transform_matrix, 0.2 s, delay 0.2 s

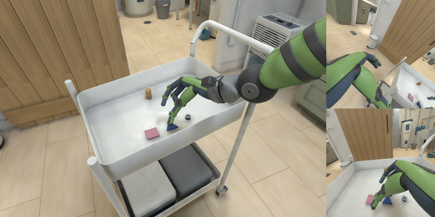R 734 -18 785, 15 62 -77, 99 -9 13, 36, tips 15 4 146, 15 76 144, 6 34 81. L 520 297 921, 53 -58 -61, -63 -76 18, 118, tips 15 27 141, 23 -110 144, 6 -110 144. Camera 368 115 1171, 69 -22 -69, -35 -93 -5
right matrix: -0.009 0.988 0.154 0.734 0.780 -0.089 0.620 -0.018 0.626 0.126 -0.770 0.785; gripper: 0.036; thumb: 0.015 0.004 0.146; index: 0.015 0.076 0.144; middle: 0.006 0.034 0.081
left matrix: 0.568 -0.626 0.534 0.520 -0.287 -0.759 -0.584 0.297 0.771 0.178 -0.611 0.921; gripper: 0.118; thumb: 0.015 0.027 0.141; index: 0.023 -0.110 0.144; middle: 0.006 -0.110 0.144

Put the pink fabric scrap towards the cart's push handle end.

right matrix: -0.107 0.994 0.021 0.743 0.797 0.073 0.600 -0.004 0.595 0.081 -0.800 0.727; gripper: 0.035; middle: 0.006 0.033 0.081
left matrix: 0.568 -0.626 0.535 0.520 -0.287 -0.759 -0.584 0.296 0.772 0.178 -0.611 0.921
